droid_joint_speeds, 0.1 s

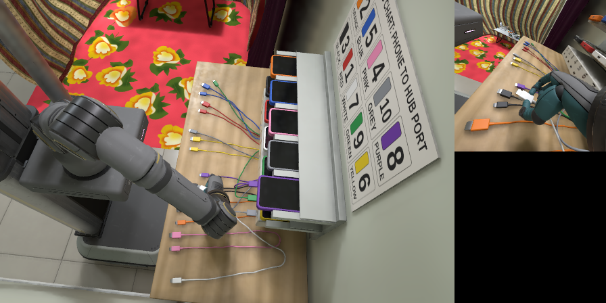R joints 33 39 12 98 28 71 -109, 401 -53 56, -33 9 -94, 23 97 1, 6, tips 15 26 90, 15 51 92, 6 38 52. Torso joints 527. Base. Camera 459 -325 832, -1 46 -89, 99 10 4

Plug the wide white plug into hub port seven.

[0.04, -0.49, -0.04, 0.42, 0.42, -0.42, 0.60, 1.00, 0.000, 0.000, 0.000, 0.000, 0.000, 0.000, 0.000, 0.000, 0.000, 0.000, 0.000, 0.000, 0.00]
